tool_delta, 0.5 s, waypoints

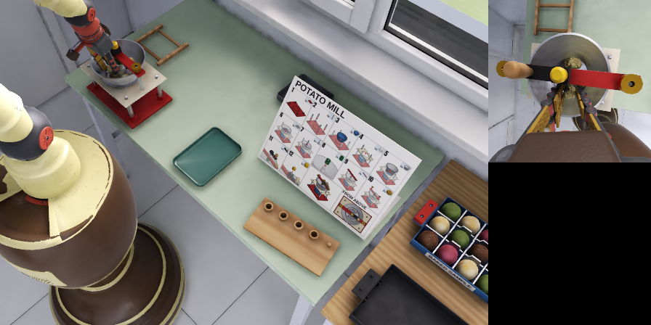R -421 1067 1028, 2 97 24, 81 12 -57, 28. Base. Camera 1254, 0 85 53, 100 0 0

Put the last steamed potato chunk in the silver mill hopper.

R500500510500500500496 B500500500
